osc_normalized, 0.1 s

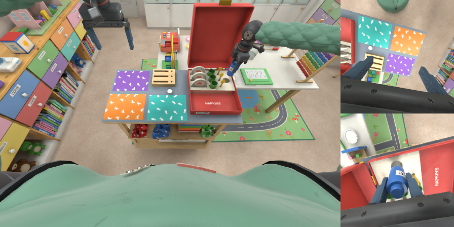R 752 -381 908, -1 0 -100, -100 1 1, 41. L 579 201 1163, 0 0 -100, 0 100 0, 110. Base. Head 0 60. Camera 129 -1 1457, 49 0 -87, 0 -100 0

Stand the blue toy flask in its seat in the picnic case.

[0.002, 0.002, -0.065, 0.000, 0.000, 0.000, 0.32, 0.000, 0.000, 0.000, 0.000, 0.000, 0.000, -1.00, 0.000, 0.000, 0.000, 0.000, 0.000]
